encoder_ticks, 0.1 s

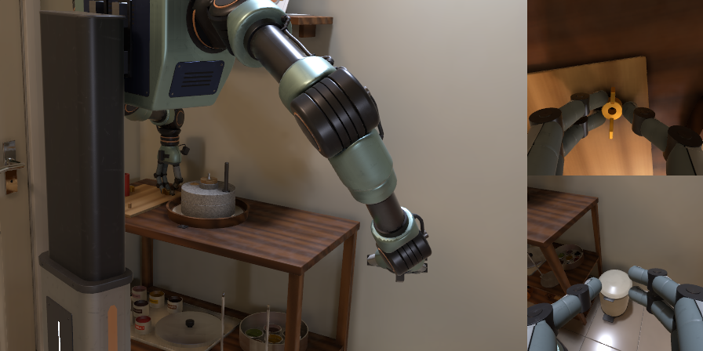R joints -50 65 95 1 30 126, 356 -411 988, 72 51 -47, 61 -79 7, 27, tips 0 -22 145, 12 21 147, -12 21 146. L joints 30 33 38 29 -74 69, 491 556 888, 0 0 -100, 10 -100 0, 14, tips 0 15 146, 12 -15 147, -12 -17 147. Torso joints 904. Base. Camera -711 -1111 1490, 67 69 -26, 72 -69 5
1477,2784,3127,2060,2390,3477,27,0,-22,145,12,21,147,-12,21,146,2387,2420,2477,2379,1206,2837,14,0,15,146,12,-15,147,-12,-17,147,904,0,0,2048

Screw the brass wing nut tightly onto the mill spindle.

1477,2785,3127,2060,2390,3477,27,0,-22,146,12,21,146,-12,22,146,2388,2420,2476,2379,1207,2837,0,0,9,143,12,-11,145,-12,-13,145,904,0,0,2048
